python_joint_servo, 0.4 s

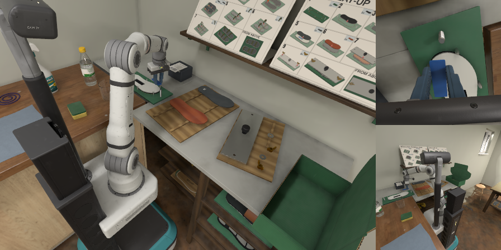R joints -30 12 98 5 65 -50, 487 266 86, 4 11 -99, -98 21 -2, 23. Torso joints 345. Base. Camera -182 -516 711, 57 46 -68, 68 -73 8
arm.servo_j([-0.523, 0.213, 1.705, 0.085, 1.133, -0.873])
arm.gripper.move(0.023)
torso.move(0.345)
base.move(0.000, 0.000, 0.000)

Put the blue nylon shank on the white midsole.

arm.servo_j([-0.705, 0.292, 1.652, 0.097, 1.096, -0.856])
arm.gripper.move(0.012)
